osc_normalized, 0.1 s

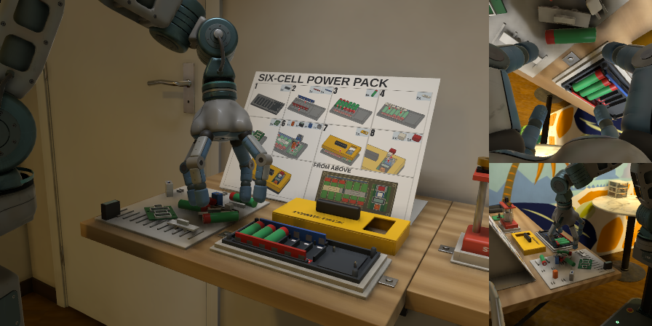R 406 -292 871, -27 -15 -95, -25 -94 22, 108, tips 0 -64 157, 63 0 157, 0 64 157, -63 0 157. Base. Camera -248 -485 1095, 94 23 -24, 24 -97 2

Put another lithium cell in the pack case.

[0.005, -0.003, -0.064, -0.002, 0.001, 0.027, -0.36, 0.000, 0.000, 0.000, 0.000, 0.000, 0.000, 0.000, 0.000, 0.000, 0.000, 0.000, 0.000, 0.000, 0.000, 0.000]
